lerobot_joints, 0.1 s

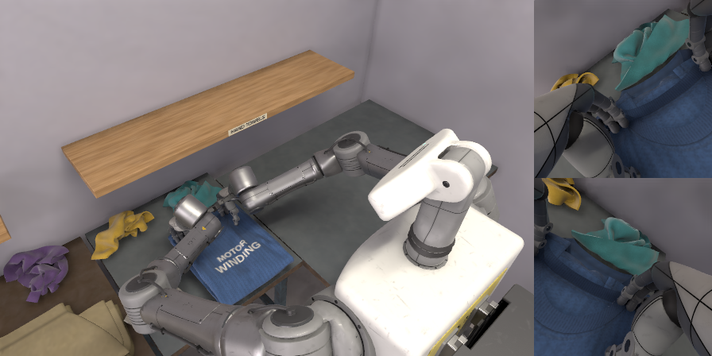R joints 66 28 -89 75 46 -57 82, 732 -70 66, -16 2 -99, 98 -7 -16, 57, tips 13 15 134, 25 87 136, 6 88 136, -11 88 131. L joints 58 30 -77 77 40 -62 72, 728 93 65, -16 -1 -99, -99 -3 16, 57, tips 13 -14 134, 25 -87 136, 7 -88 135, -11 -88 131. Torso joints 814. Base. Camera -101 453 1139, 57 -47 -67, -64 -77 0
{"right_j1.pos": 66.4, "right_j2.pos": 28.3, "right_j3.pos": -89.2, "right_j4.pos": 75.2, "right_j5.pos": 45.6, "right_j6.pos": -57.2, "right_j7.pos": 82.5, "right_grip.pos": 55, "right_thumb_x.pos": 12.6, "right_thumb_y.pos": 14.6, "right_thumb_z.pos": 134.3, "right_index_x.pos": 24.7, "right_index_y.pos": 87.5, "right_index_z.pos": 135.7, "right_middle_x.pos": 6.4, "right_middle_y.pos": 88.2, "right_middle_z.pos": 135.6, "right_ring_x.pos": -11.3, "right_ring_y.pos": 87.8, "right_ring_z.pos": 131.2, "left_j1.pos": 58.3, "left_j2.pos": 29.6, "left_j3.pos": -76.5, "left_j4.pos": 76.9, "left_j5.pos": 39.8, "left_j6.pos": -61.8, "left_j7.pos": 72.4, "left_grip.pos": 55, "left_thumb_x.pos": 12.6, "left_thumb_y.pos": -14.5, "left_thumb_z.pos": 134.3, "left_index_x.pos": 24.9, "left_index_y.pos": -86.7, "left_index_z.pos": 135.7, "left_middle_x.pos": 6.5, "left_middle_y.pos": -88.1, "left_middle_z.pos": 135.4, "left_ring_x.pos": -11.2, "left_ring_y.pos": -88.1, "left_ring_z.pos": 131.5, "t1.pos": 813.7, "forward.pos": 0.0, "left.pos": 0.0, "turn_left.pos": 0.0}

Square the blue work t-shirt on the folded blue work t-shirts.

{"right_j1.pos": 66.6, "right_j2.pos": 28.2, "right_j3.pos": -89.1, "right_j4.pos": 74.6, "right_j5.pos": 46.7, "right_j6.pos": -57.3, "right_j7.pos": 81.6, "right_grip.pos": 62, "right_thumb_x.pos": 12.2, "right_thumb_y.pos": 14.9, "right_thumb_z.pos": 134.4, "right_index_x.pos": 25.7, "right_index_y.pos": 97.6, "right_index_z.pos": 135.5, "right_middle_x.pos": 6.4, "right_middle_y.pos": 92.1, "right_middle_z.pos": 135.7, "right_ring_x.pos": -11.3, "right_ring_y.pos": 87.5, "right_ring_z.pos": 131.2, "left_j1.pos": 58.7, "left_j2.pos": 29.3, "left_j3.pos": -76.4, "left_j4.pos": 76.1, "left_j5.pos": 41.0, "left_j6.pos": -62.1, "left_j7.pos": 71.6, "left_grip.pos": 64, "left_thumb_x.pos": 13.1, "left_thumb_y.pos": -14.6, "left_thumb_z.pos": 134.3, "left_index_x.pos": 25.9, "left_index_y.pos": -99.6, "left_index_z.pos": 134.7, "left_middle_x.pos": 6.5, "left_middle_y.pos": -93.9, "left_middle_z.pos": 136.4, "left_ring_x.pos": -11.2, "left_ring_y.pos": -87.6, "left_ring_z.pos": 131.5, "t1.pos": 813.0, "forward.pos": -0.1, "left.pos": 0.0, "turn_left.pos": 0.0}
